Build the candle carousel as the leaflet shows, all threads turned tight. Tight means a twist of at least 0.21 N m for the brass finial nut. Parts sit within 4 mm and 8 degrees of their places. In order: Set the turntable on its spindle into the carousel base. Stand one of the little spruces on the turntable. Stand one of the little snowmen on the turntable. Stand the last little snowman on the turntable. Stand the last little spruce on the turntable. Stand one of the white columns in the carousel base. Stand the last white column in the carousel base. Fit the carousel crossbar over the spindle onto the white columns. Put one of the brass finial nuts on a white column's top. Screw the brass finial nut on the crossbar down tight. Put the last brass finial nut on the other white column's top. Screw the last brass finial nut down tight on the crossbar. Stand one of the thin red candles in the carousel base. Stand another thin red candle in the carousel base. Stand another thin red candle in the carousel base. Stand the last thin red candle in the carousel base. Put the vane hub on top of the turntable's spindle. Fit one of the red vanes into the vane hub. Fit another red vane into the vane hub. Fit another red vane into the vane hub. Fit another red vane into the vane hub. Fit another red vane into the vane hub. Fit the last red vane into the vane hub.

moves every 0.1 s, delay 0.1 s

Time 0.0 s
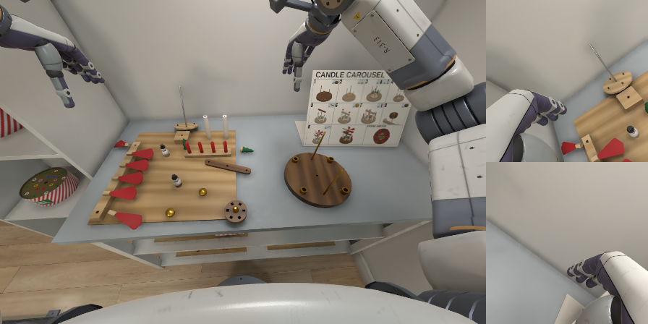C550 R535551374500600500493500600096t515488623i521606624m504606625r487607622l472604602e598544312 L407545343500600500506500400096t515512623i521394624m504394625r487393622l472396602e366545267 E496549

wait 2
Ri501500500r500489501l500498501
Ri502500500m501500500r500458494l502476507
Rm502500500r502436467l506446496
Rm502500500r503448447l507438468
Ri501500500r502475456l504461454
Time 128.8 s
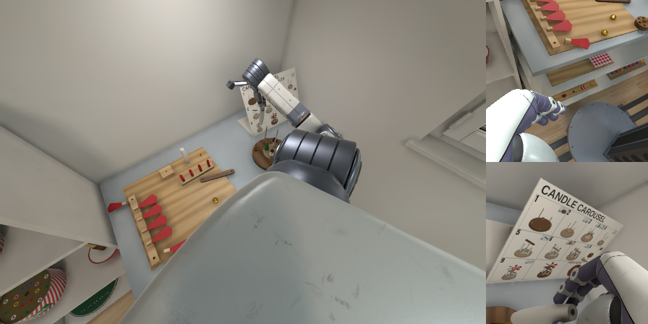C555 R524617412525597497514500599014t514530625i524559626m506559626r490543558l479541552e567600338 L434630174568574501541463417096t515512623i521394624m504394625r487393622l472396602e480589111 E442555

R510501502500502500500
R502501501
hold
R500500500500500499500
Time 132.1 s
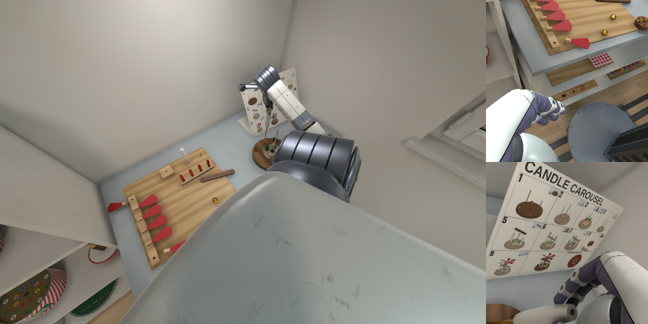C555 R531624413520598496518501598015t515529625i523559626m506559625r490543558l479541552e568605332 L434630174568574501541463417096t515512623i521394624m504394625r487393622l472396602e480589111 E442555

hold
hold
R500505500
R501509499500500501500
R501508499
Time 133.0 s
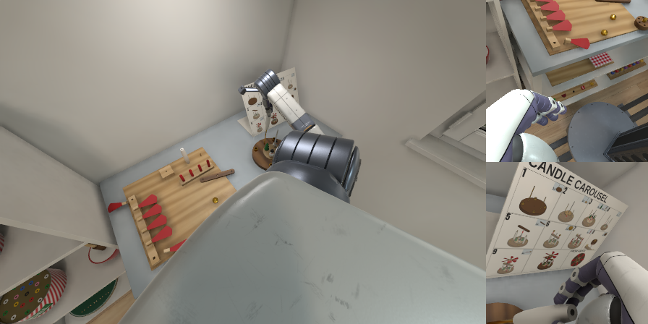C555 R531627413519598496518501598015t515529625i523559626m506559625r490543558l479541552e568606330 L434630174568574501541463417096t515512623i521394624m504394625r487393622l472396602e480589111 E442555

R500522500
R500530500e501506491
R500532501
R500534500
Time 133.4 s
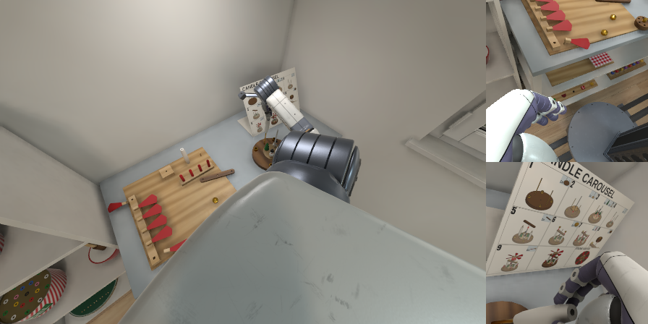C555 R531634413519598496518501598015t515529625i523559626m506559625r490543558l479541552e568608328 L434630174568574501541463417096t515512623i521394624m504394625r487393622l472396602e480589111 E442555

R500534500
R500533500
R500533500
R500529500
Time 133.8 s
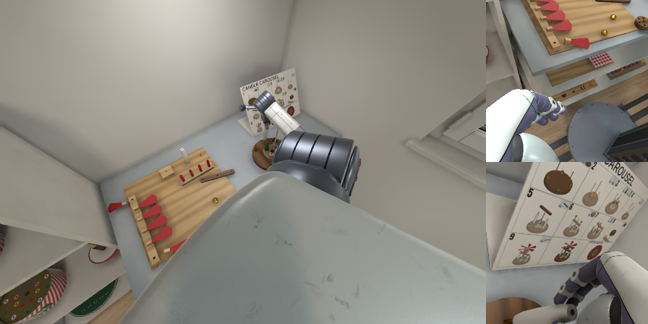C555 R531650413519598495518501598015t515529625i523559626m506559625r490543558l479541552e566613324 L434630174568574501541463417096t515512623i521394624m504394625r487393622l472396602e480589112 E442555

R500525501
R500515501
hold
R500500500
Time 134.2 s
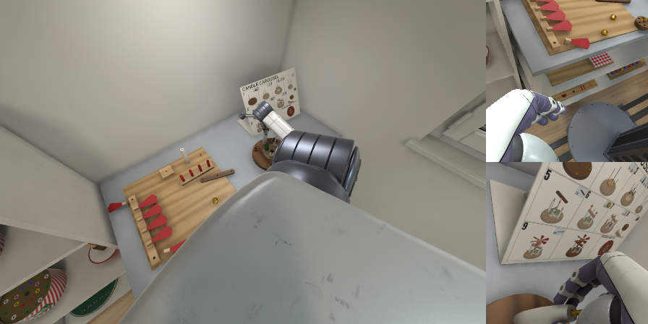C555 R531659413519598495518501598015t515529625i523558626m506559625r490543558l479541552e565614323 L434630174568574501541463417096t515512623i521394624m504394625r487393622l472396602e480589111 E442555

hold
hold
Rt500505499i500497499m500499500
Rt500501500i500501500m500500501
Rt500498500i500502500m500502500
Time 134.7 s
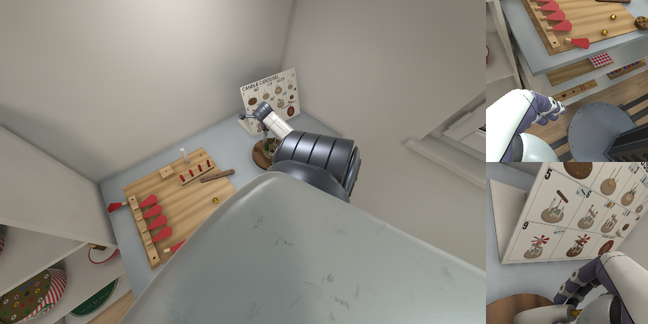C555 R531659413519598496518501598015t514529625i524559626m506559626r490543558l479541552e565614322 L434630174568574501541463417096t515512623i521394624m504394625r487393622l472396602e480589111 E442555

Rt500496500i499504500m500504500
Rt500491499i500512499m500512499r500500502l500499502
Rt501493500i500510500m500510500
Rt501498500r500497504l500498505
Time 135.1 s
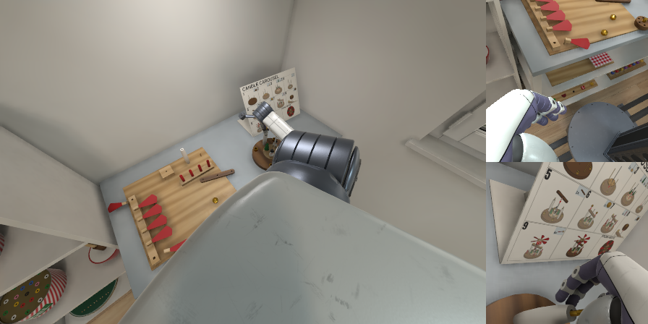C555 R531659413519598496518501598029t514523624i523567625m506567625r490542559l479541553e565614322 L434630174568574501541463417096t515512623i521394624m504394625r487393622l472396602e480589111 E442555

Rr500498504
R500494500t500503500r500499502l500499504
R500483500r500500502e505494505
R500472500t500499500i500501500m500501500r500500502
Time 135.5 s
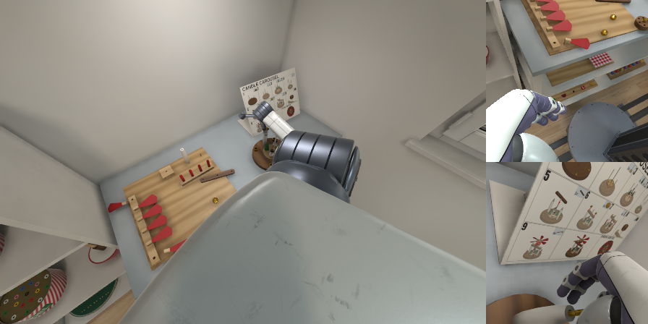C555 R531656413519598496518501598033t515523625i523571626m506571626r490541563l478539558e566613323 L434630174568574501541463417096t515512623i521394624m504394625r487393622l472396602e480589111 E442555

R499467500t500499500l501500501
R491469497r500500502l501500501
R477478493500498501500r500500502
R460487488500496501500
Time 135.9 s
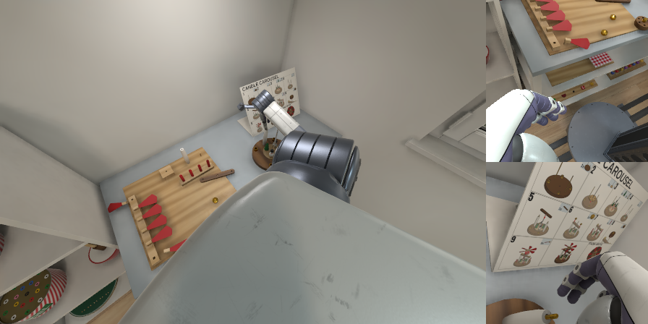C555 R528644412519598496518500598034t515522625i523572626m506571626r490540565l479539559e567611326 L434630174568574501541463417096t515512623i521394624m504394625r487393622l472396602e480589111 E442555

R445494484500493502500
R436499481500491503500e476506510
R434502480500490503500
R433503480500489504500
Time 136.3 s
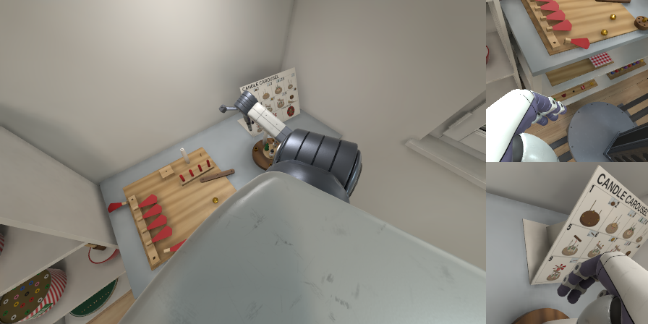C555 R505642406516599498508500600034t515522625i523572626m506572626r490540566l479539559e559613329 L434630174568574501541463417096t515512623i521394624m504394625r487393622l472396602e480589111 E442555

R433505480500488505500
R434505480500488505500
R432506479499487505500
R433505480499487505500
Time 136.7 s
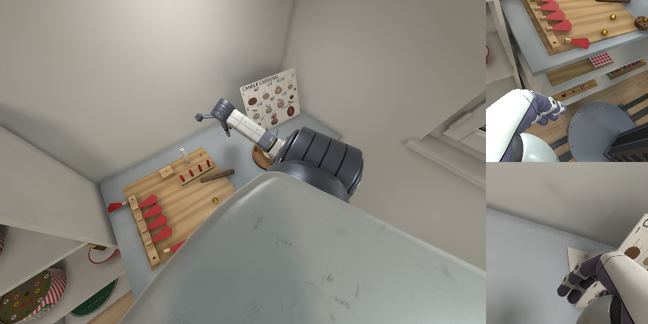C555 R474645396510600500488501599034t515522625i523572626m506572626r490540566l479539559e542618331 L434630174568574501541463417096t515512623i521394624m504394625r487393622l472396602e480589111 E442555

R433506480499487505500
R433506480500488504500
R433505480500489504500
R435504480499491504500
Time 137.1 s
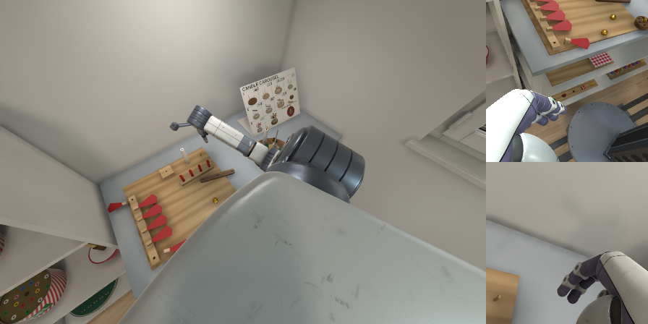C555 R449647389505600501473500596034t515522625i523572626m506572626r490540566l479539559e529620331 L434630174568574501541463417096t515512623i521394624m504394625r487393622l472396602e480589111 E442555

R438504481499492503500e457498498
R448503485499494502500
R463501489500496502500
R478500493
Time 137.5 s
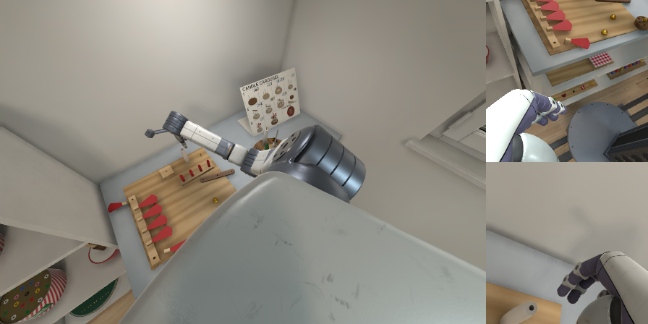C555 R426648382501600500464501593034t515522625i523572626m506572626r490540566l479539559e512620330 L434630174568574501541463417096t515512623i521394624m504394625r487393622l472396602e480589111 E442555

R491500497
hold
hold
hold
hold
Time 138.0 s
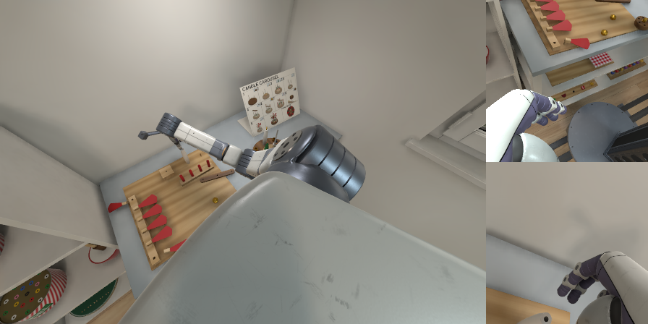C555 R422648380500600500463500593034t515522625i523572626m506572626r490540566l479539559e507619329 L434630174568574501541463417096t515512623i521394624m504394625r487393622l472396602e480589111 E442555

R501510500
R502521500499500500500
R502527500
R501527500
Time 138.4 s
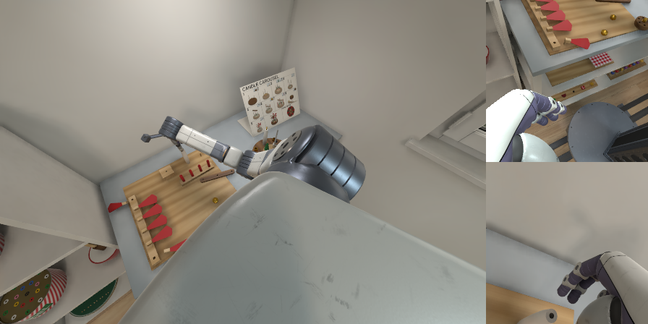C555 R422653381500600499463501593034t515522625i523572626m506572626r490540566l479539559e508620329 L434630174568574501541463417096t515512623i521394624m504394625r487393622l472396602e480589111 E442555

R500524500
R500517500
R500508500
hold
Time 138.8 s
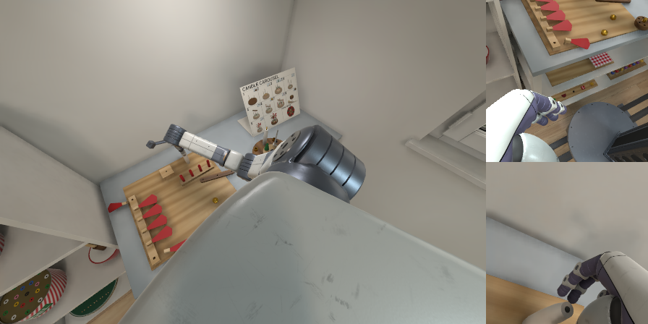C555 R422662381500600499463501593034t515522625i523572626m506572626r490540566l479539559e509622326 L434630174568574501541463417096t515512623i521394624m504394625r487393622l472396602e480589111 E442555

hold
Rt500506500i500494500m500494500
hold
Ri500494500m500494500
Rt500505500i500493500m500494500
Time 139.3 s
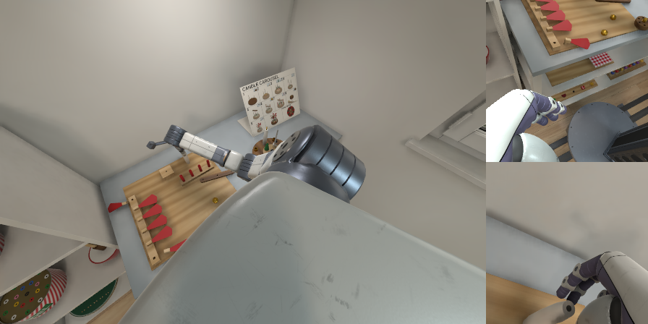C555 R422662380500600499463501593026t515526625i523567626m506567626r490540566l479539559e509622326 L434630174568574501541463417096t515512623i521394624m504394625r487393622l472396602e480589111 E442555

Rt500505500i500494500m500494500
Ri500493500m500494500
Rt500499500i500498500m500494500
Ri500499499m500494499
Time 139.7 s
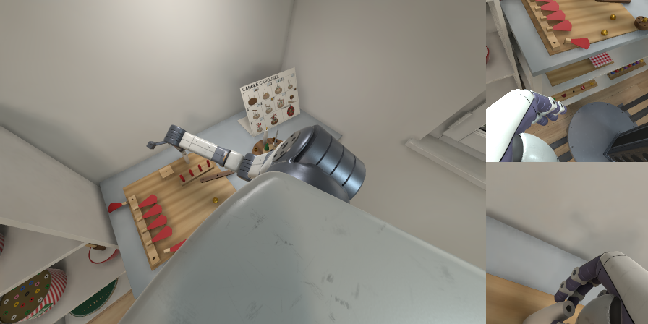C555 R422662380500600499463501593016t515530625i524562626m506561626r490540566l479539559e509622326 L434630174568574501541463417096t515512623i521394624m504394625r487393622l472396602e480589111 E442555

Rt500504499i500496499m500499499
Rt501511498i499494499m500499499r500500498l500500499
Rt501510498m500500499r500500497l500500498
Rl500500497
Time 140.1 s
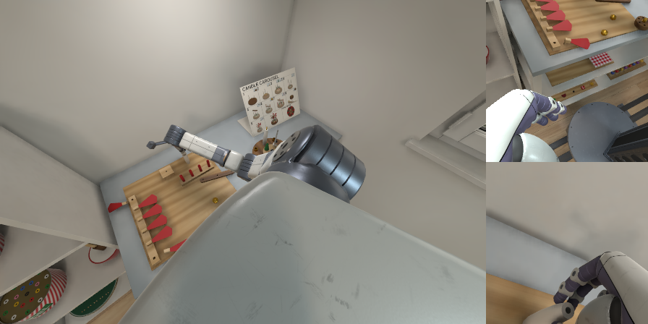C555 R422662381500600499463501593015t515529625i524560626m506558625r490540566l479539559e509622326 L434630174568574501541463417096t515512623i521394624m504394625r487393622l472396602e480589111 E442555

Rt501507498i499494498m500498499r500500497
Rr500500497l501501498
hold
hold
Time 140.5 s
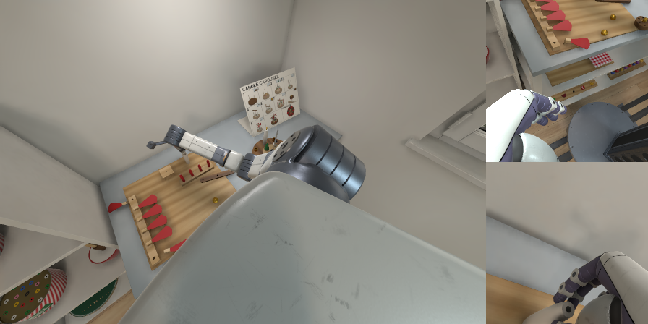C555 R422662381500600499463501593014t515530625i524560626m506559625r490540562l479539556e509622326 L434630174568574501541463417096t515512623i521394624m504394625r487393622l472396602e480589111 E442555

R500490500t501508498r500501498l500501498
R500478500
R501469500
R504467500i499494498r499501499
